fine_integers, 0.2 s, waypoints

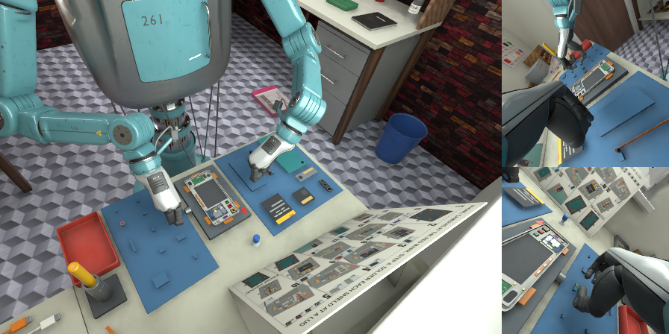R 410 -174 33, 0 0 -100, 100 -6 0, 9, tips 18 30 106, 18 64 107, 6 43 74. L 440 65 51, 0 0 -100, -9 100 0, 0, tips 21 -44 80, 17 -47 124, 6 -44 74. Base. Camera 761 -257 641, -47 42 -77, 58 81 9
40963,-17379,3273,-22871,-21526,-28,856,1757,2997,10635,1764,6389,10744,582,4316,7364,43981,6521,5106,-1420,31355,-10,0,2088,-4388,8031,1729,-4715,12432,591,-4360,7412,0,0,0

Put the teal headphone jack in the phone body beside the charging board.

40963,-17379,1873,-22866,-21524,-61,925,1749,2989,10634,1827,6391,10825,575,4321,7381,44002,6599,5099,-1421,31357,-11,0,2085,-4397,8034,1696,-4735,12473,627,-4371,7414,18,-8,6
